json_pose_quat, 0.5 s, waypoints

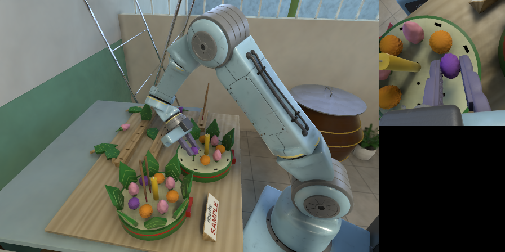R 408 -4 97, -76 6 -65, 5 100 3, 20. Base. Camera 121 448 547, 47 -68 -56, -82 -57 1
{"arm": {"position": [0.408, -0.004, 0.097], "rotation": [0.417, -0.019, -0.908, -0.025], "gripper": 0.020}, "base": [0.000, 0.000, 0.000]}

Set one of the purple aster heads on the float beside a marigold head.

{"arm": {"position": [0.408, -0.003, 0.091], "rotation": [0.421, -0.023, -0.907, -0.016], "gripper": 0.016}}
